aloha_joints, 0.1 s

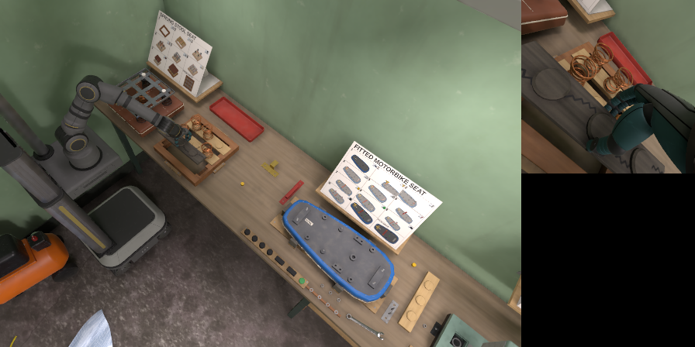R joints 4 32 -46 103 59 48 -82, 431 -258 154, -19 0 -98, 98 1 -19, 45, tips 12 7 105, 18 65 105, 4 66 105. Torso joints 556. Base. Camera -81 -1121 1515, 41 29 -86, 67 -74 7
[0.078, 0.567, -0.801, 1.796, 1.035, 0.841, -1.426, 0.56, 0.012, 0.007, 0.105, 0.018, 0.065, 0.105, 0.004, 0.066, 0.105, 0.556, 0.000, 0.000, 0.000]

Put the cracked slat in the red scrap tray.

[0.082, 0.572, -0.800, 1.790, 1.036, 0.845, -1.426, 0.38, 0.015, 0.043, 0.095, 0.017, 0.043, 0.099, 0.004, 0.052, 0.101, 0.556, 0.002, -0.003, 0.000]
